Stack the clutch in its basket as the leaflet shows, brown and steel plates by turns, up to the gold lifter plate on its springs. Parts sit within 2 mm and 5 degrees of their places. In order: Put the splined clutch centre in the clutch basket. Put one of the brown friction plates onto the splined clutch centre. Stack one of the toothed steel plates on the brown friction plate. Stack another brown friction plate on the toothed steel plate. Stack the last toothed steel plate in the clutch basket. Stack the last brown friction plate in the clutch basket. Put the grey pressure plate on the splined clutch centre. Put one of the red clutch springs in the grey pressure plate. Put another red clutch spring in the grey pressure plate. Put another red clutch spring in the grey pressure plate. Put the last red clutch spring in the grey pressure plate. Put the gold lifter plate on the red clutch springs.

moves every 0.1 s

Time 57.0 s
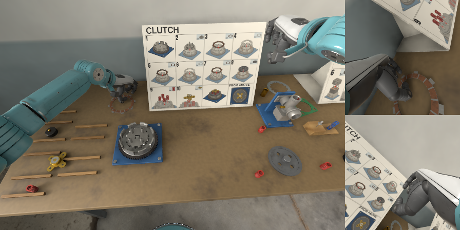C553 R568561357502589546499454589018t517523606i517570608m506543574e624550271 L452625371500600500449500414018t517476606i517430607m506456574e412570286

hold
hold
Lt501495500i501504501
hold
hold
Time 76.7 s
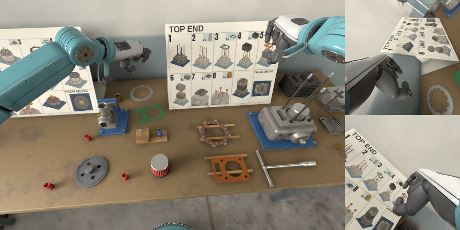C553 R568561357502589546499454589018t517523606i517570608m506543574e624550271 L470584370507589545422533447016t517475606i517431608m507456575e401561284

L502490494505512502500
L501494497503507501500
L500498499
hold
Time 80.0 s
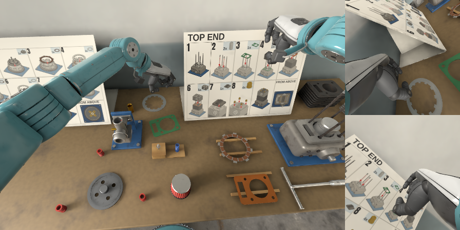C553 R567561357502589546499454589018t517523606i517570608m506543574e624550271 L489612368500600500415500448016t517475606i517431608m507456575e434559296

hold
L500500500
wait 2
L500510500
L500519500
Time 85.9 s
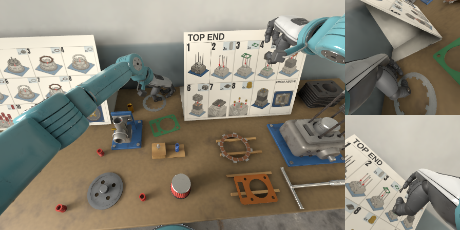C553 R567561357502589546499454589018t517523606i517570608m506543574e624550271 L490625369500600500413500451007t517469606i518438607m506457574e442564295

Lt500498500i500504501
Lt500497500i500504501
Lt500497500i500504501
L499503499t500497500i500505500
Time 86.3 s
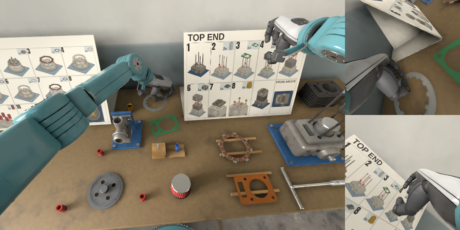C553 R567561357502589546499454589018t517523606i517570608m506543574e624550271 L490625369500600500413500451003t517467607i518442608m506457574e442564295

Lt500500499i500501499
Lt501495497i501506497m500500498
L498503499t501490494i502510494m500500497
Lt502487493i503512493m500500497
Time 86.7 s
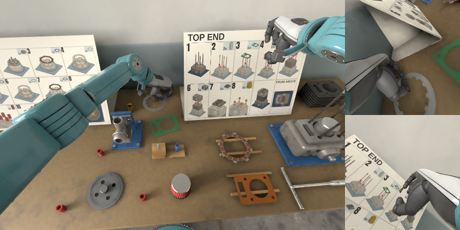C553 R567561357502589546499454589018t517523606i517570608m506543574e624550271 L490625369500600500413500451002t517467606i518442608m506457572e442564295

L499502500m500500497
Lt502487493i501513493m500500497
Lm500500497
Lm500500497
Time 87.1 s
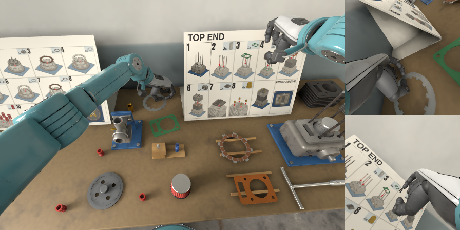C553 R567561357502589546499454589018t517523606i517570608m506543574e624550272 L490625369500600500413500451002t516467607i524443608m506457569e442564295

L500500500
L499498500m500500497
L499495500
L500490500t504487492m500500497
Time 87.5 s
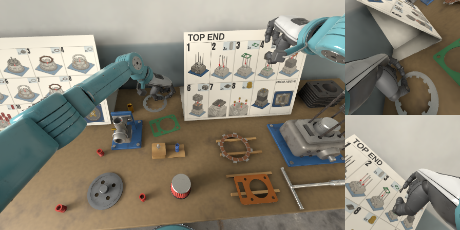C553 R567561357502589546499454589018t517523606i517570608m506543574e624550271 L490624368500600500413500451002t517467607i522442608m506457566e441564295

L500486500
L500483500
L500480500m500499498
L500484500
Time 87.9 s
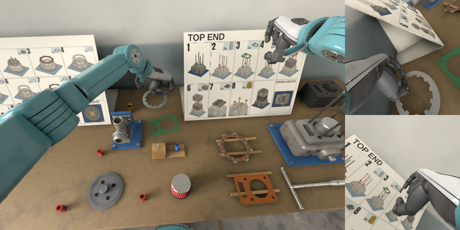C553 R567561357502589546499454589018t517523606i517570608m506543574e624550271 L490616368500600500413500451002t518467607i522442608m506456563e437562295

hold
hold
hold
L500486500
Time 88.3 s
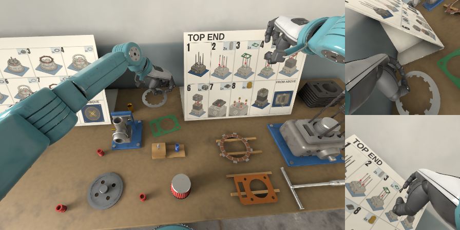C553 R568561357502589546499454589018t517523606i517570608m506543574e624550271 L490616368500600499413500450003t518467607i522442608m506456563e437561295

L500470500
L500458500
L499453499
L494451497500498500500
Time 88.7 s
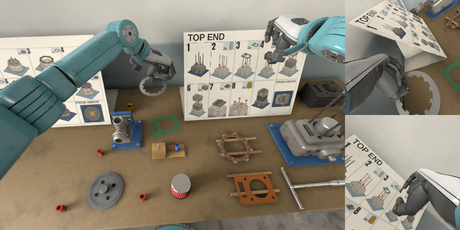C553 R567561357502589546499454589018t517523606i517570608m506543574e624550271 L490597368500600500413500450003t518467607i522442608m506456563e433555297

L487454494500495499500e475481501
L477463489500491499500
L467473484499487498500t504486492m500499500
L460485480499484498500
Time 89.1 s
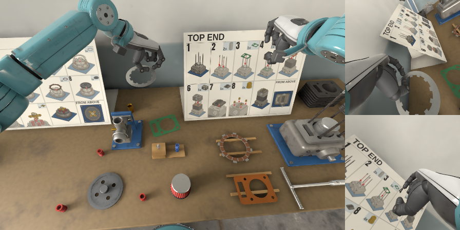C553 R567561357502589546499454589018t517523606i517570608m506543574e624550271 L479583363502600500422502438003t518467607i522442609m506455563e418551295

L456494478499483498500
L455499477499483498500
L455500478499482497500
L455501478499482498500
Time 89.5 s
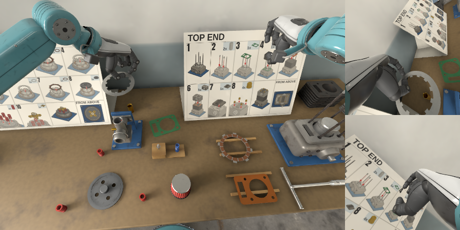C553 R568561357502589546499454589018t517523606i517570608m506543574e624550271 L460583353505600501441504419003t518467607i522442609m506455563e398554284

L455501478499483498500e461499468
L456501478500483498500
L456502477500482498500
L456505477499482498500
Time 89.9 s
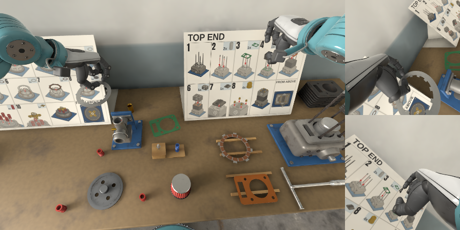C553 R568561357502589546499454589018t517523606i517570608m506543574e624550271 L441583344508600503464506407003t518467607i522442609m506455563e382553269

L456507478499483498500
L456510479500483498500
L457511479500483499500
L464510482500486499500
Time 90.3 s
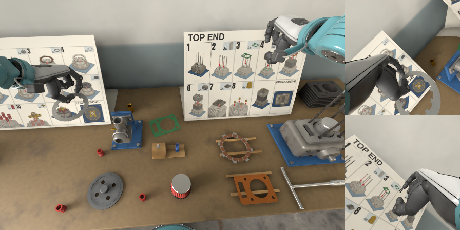C553 R568561357502589546499454589018t517523606i517570608m506543574e624550271 L423587335509599505488506401003t518467607i522442609m506455563e372551252

L473507486500490499500
L486504492500494499500
L495502497500498500500
Lt505486492i499513491
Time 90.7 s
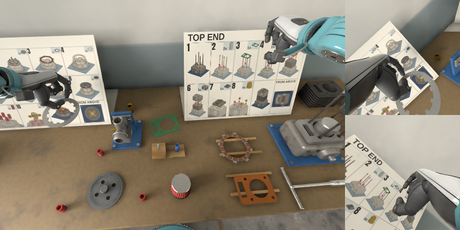C553 R568561357502589546499454589018t517523606i517570608m506543574e624550271 L418589332510599507495507400003t518467607i522442609m506455563e369549245

hold
hold
B495505500
Li500512493 B486514500
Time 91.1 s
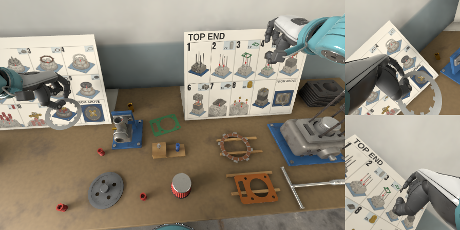C553 R567562357502589545500455589018t517523606i517570608m506543574e624550271 L417589332509599506495507400003t522468608i521444606m506455563e369549245

Lt500489494i499508497 B476525499
L498499498t498492495i499503500 B467533499
Lt497491494i500501501 B461539499
Li500502500 B458542499
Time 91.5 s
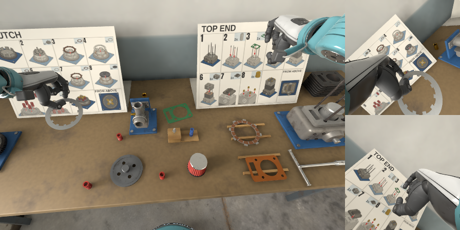C553 R567561357502589546499454589018t517523606i517570608m506543574e624550271 L418589332510599506495507400004t522468608i519443607m506455563e369549245

Lt498492495 B458543499
B459541499
Li501506497 B463537500
B470530500
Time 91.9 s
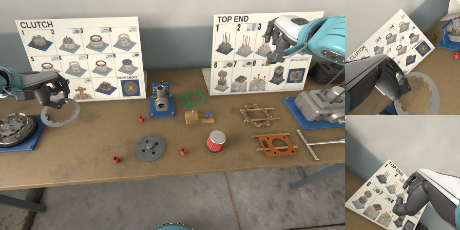C553 R568561357502589546499454589018t517523606i517570608m506543574e626550274 L418589332510599507495507400003t520467607i518442609m506455563e371549248

B479522499
B488512499
hold
hold
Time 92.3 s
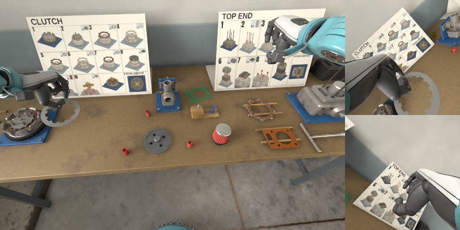C553 R568561357502589546499454589018t517523606i517570608m506543574e624550271 L418589332510599507495507400003t520467607i518442609m506455563e369549245

Lt498494497
hold
hold
hold
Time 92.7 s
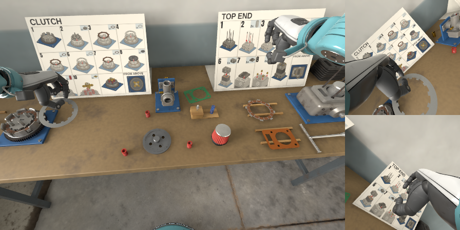C553 R567561357502589546499454589018t517523606i517570608m506543574e624550271 L418589332510599506495507400004t518467607i518442609m506455563e369549245

hold
L488501503
L474502505
L463503507500500499500
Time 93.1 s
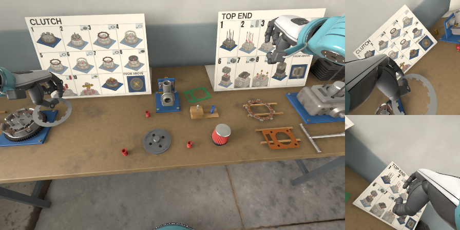C553 R568561357502589546499454589018t517523606i517570608m506543574e624550271 L411590333510599506495507400004t518467607i518442609m506455563e368548244

L458503509500501499500i501507496
L456505510
L456507509t501492495i502508495
L457511509500500499500t501490495i502509495
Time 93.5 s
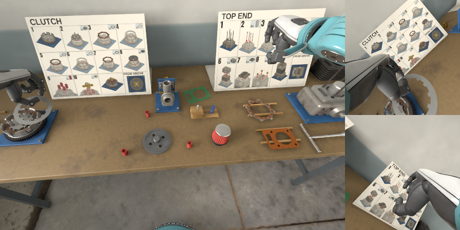C553 R568561357502589546499454589018t517523606i517570608m506543574e624550271 L393592337511599506494507400004t518467607i518442608m506455563e367547240

L457513509t501489494i502511494
L459516509t501487493
L460518508500501500500t501486492i503513493
L462519508
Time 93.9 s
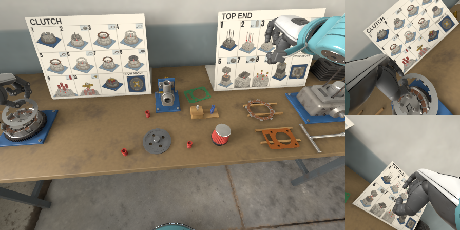C553 R568561357502589546499454589018t517523606i517570608m506543574e624550271 L377598340512599506493507400004t519467607i518442608m506455563e368549242

L465517507
L475513505501500500500
L484508503
L491504502
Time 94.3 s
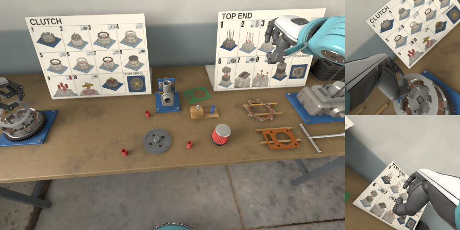C553 R568561357502589546499454589018t517523606i517570608m506543574e624550271 L365604343513599507493508401004t519467607i518442608m506455563e370553246

L495503501t500489494i502509495
Lt499493496i501506497
hold
hold
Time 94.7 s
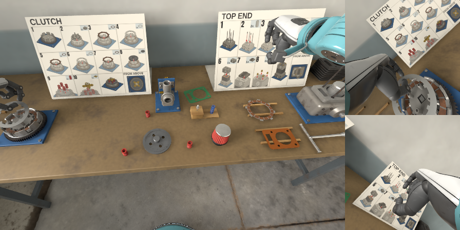C553 R568561357502589546499454589018t517523606i517570608m506543574e624550271 L365604343513599507493508401004t518467608i518442608m506455563e370553246

hold
hold
L500501500499499500500
L501503500497498500500
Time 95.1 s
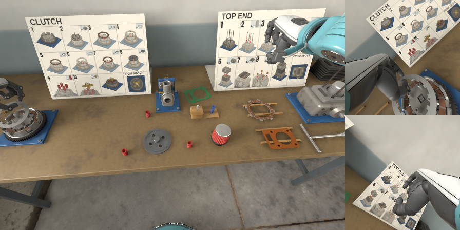C553 R567561357502589546499454589018t517523606i517570608m506543574e624550271 L365605343513599506493507400004t518467608i518442608m506455563e370553246

L501504499496496500500
L501505499496496500500
L502505499496496500500
L502506499496496500500
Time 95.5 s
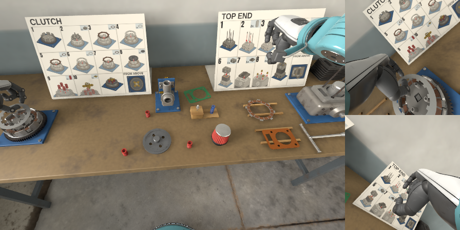C553 R568561357502589546499454589018t517523606i517570608m506543574e624550271 L365607342513599501499501400004t517467608i518442608m506455563e370553248

L501506499496496501500
L501505499496496501500
L501505499497496500500
L501506499
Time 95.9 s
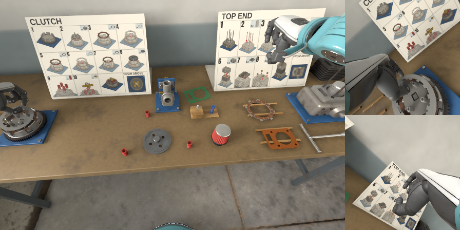C553 R567561357502589546499454589018t517523606i517570608m506543574e624550271 L366609342512599497505496400004t517467608i518442608m506455563e371554249

L501506500
L500506500499500500500
L500506500
L500506500e500498501
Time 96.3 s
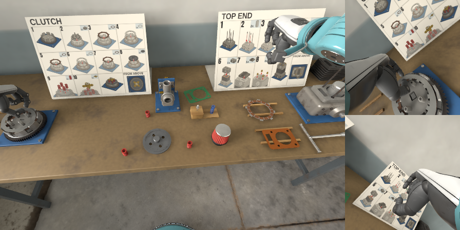C553 R567561357502589546499454589018t517523606i517570608m506543574e624550271 L366612341512599496506495400004t517467608i518442608m506455563e371554249

L500506500
L499505500
L500505500
hold
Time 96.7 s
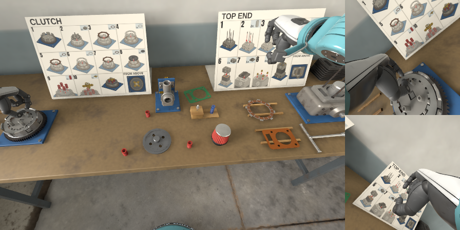C553 R567561357502589546499454589018t517523606i517570608m506543574e624550271 L366614342512599496506495400004t518467607i518442608m506455563e371554250

L500500500t500492495
Lt501491494i502507496
L501500500
hold
